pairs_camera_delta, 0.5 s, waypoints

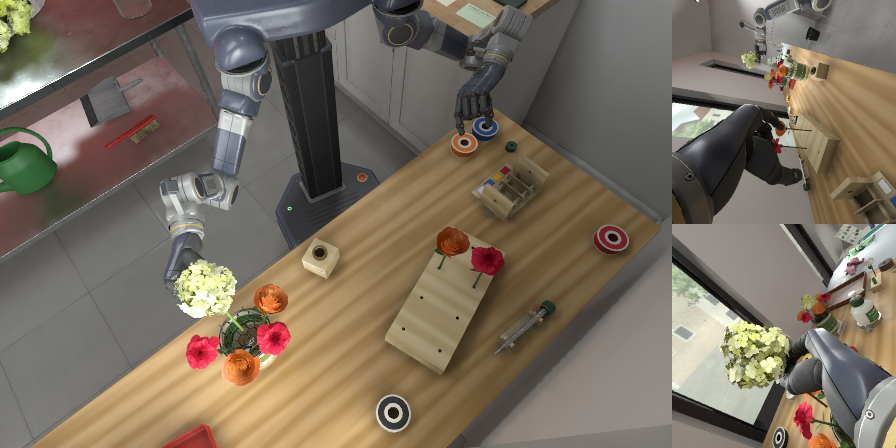R -215 131 768, 77 59 -23, -63 70 -34, 1, tips 14 38 124, 23 53 126, 6 54 125, -10 42 57, -22 41 53. L 332 -235 1047, 17 92 36, 87 -31 39, 48, tips 15 -4 125, 15 -90 126, 6 -44 74, -10 -41 66, -21 -39 60. Base. Camera 1938, -6 -47 -88

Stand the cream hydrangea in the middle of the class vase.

R: position x=-5 y=+21 z=+37 rotation rx=-0.4 ry=+0.3 rz=+0.6 grip=-1 thumb thumb_x=+1 thumb_y=+7 thumb_z=-2 index index_x=-1 index_y=-4 index_z=-1 middle middle_x=+0 middle_y=-3 middle_z=-1 ring ring_x=+0 ring_y=-1 ring_z=+0 little little_x=+1 little_y=+0 little_z=+1 | L: position x=+0 y=+0 z=+0 rotation rx=+0.0 ry=-0.1 rz=+0.0 thumb thumb_x=+0 thumb_y=+0 thumb_z=+0 index index_x=+0 index_y=+0 index_z=+0 middle middle_x=+0 middle_y=+0 middle_z=+0 little little_x=+0 little_y=+0 little_z=+0 | base forward=+0 left=+0 turn_left=+0.0
